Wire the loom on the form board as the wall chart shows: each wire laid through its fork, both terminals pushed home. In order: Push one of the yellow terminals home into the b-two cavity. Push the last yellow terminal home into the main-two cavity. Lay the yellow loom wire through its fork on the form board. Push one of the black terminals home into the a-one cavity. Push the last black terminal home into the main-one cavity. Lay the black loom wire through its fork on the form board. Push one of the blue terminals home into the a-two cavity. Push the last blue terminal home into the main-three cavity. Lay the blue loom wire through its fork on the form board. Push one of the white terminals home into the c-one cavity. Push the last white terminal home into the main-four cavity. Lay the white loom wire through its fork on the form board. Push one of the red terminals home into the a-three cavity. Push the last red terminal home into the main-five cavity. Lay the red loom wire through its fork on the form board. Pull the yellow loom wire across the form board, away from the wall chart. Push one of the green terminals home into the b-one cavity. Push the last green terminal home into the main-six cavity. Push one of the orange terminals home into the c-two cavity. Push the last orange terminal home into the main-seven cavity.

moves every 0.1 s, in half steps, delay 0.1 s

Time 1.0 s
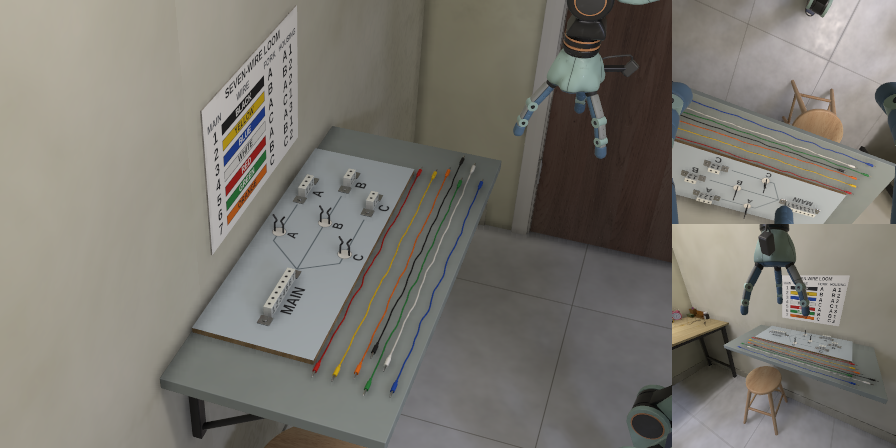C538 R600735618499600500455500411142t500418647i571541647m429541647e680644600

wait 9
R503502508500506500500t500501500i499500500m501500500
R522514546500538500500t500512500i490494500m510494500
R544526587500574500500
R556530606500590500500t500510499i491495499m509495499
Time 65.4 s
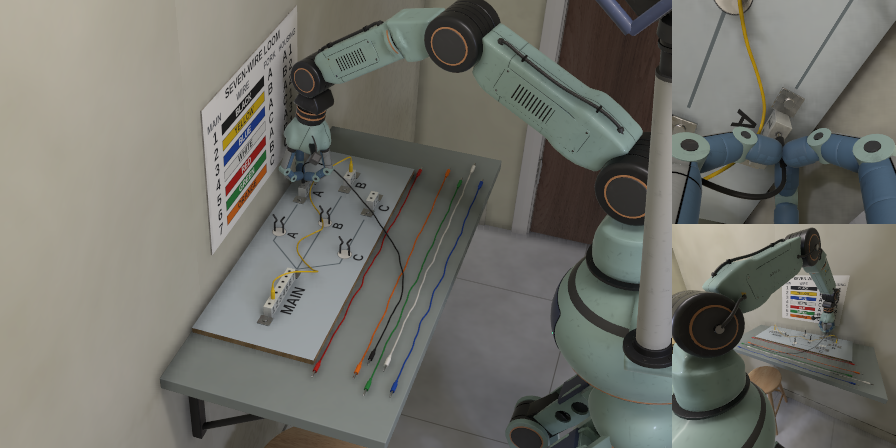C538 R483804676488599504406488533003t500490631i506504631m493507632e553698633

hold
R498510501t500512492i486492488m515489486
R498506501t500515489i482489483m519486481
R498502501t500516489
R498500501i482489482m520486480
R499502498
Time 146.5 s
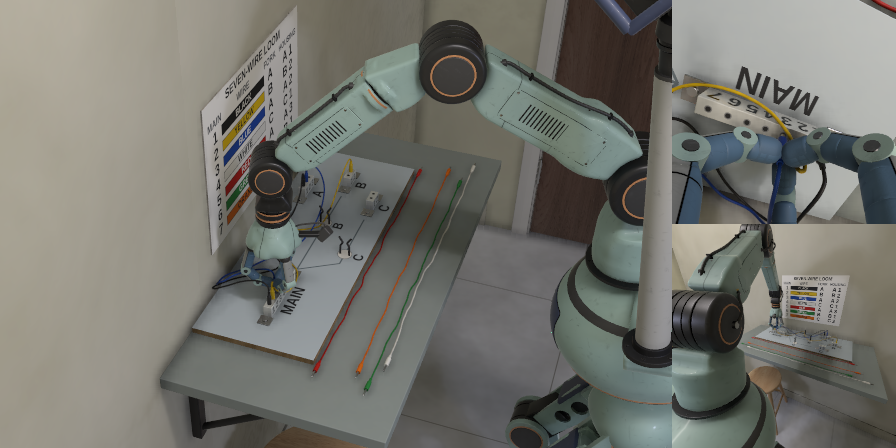C538 R475804591500600500454500411002t500490633i507503631m492505633e544689592

R504504499
R504506502
R502506503
R501506504
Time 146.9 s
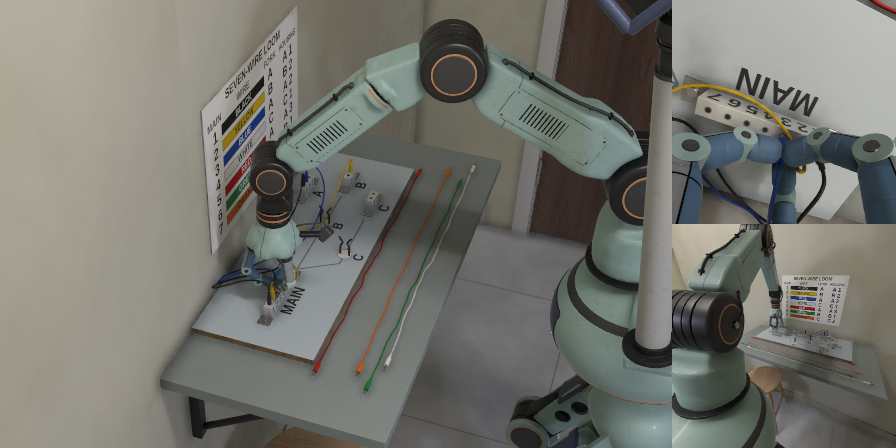C538 R475804591500600500454500411002t500490633i507503631m492505633e545689592

R498508504
R497508502
R497510499
R497514499
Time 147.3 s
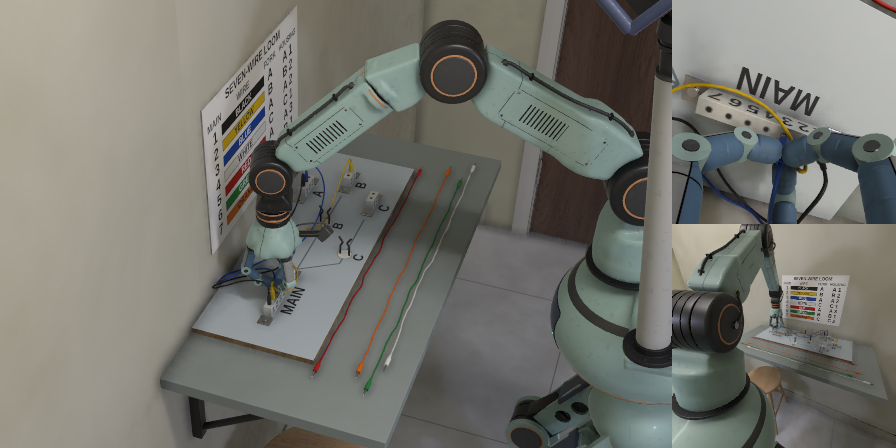C538 R475804591500600500454500411002t500490633i507503631m492505633e544690592

R500520500
R500528500
R500536500
R500536500
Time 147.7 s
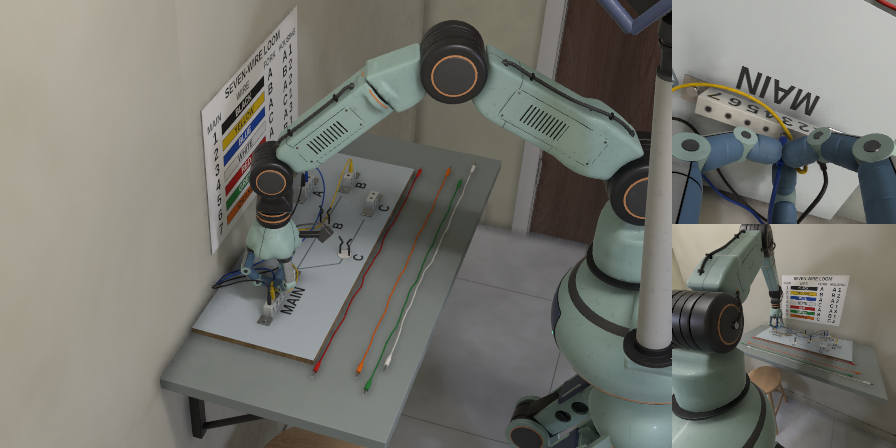C538 R475804591499600500454500411002t500490632i507503630m492505633e544690592

hold
R502534499
hold
R502530499
R502518499
R502504499
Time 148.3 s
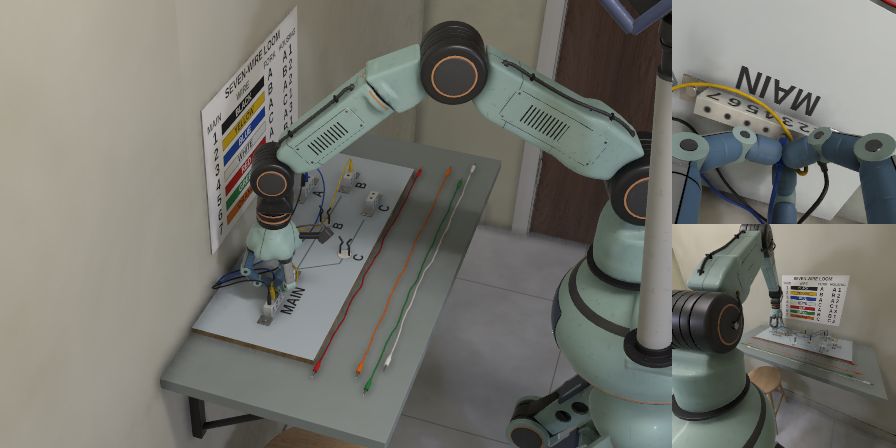C538 R475804591499600500454500411003t500489631i507503629m492505632e544690592

R500502500
hold
R500504500
hold
